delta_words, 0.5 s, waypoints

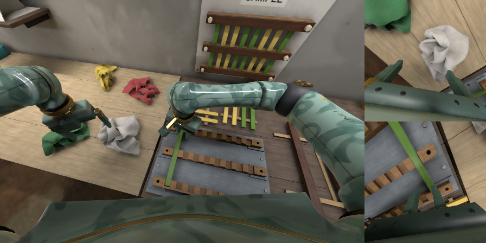R 3 442 227, -1 100 1, -87 -1 49, 32. L -333 392 213, 0 100 0, 91 0 42, 110. Base. Camera 520, 0 84 54, 100 0 0

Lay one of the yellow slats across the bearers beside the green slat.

R right 53 up 1 away 63 cw 43 open 3 L right 0
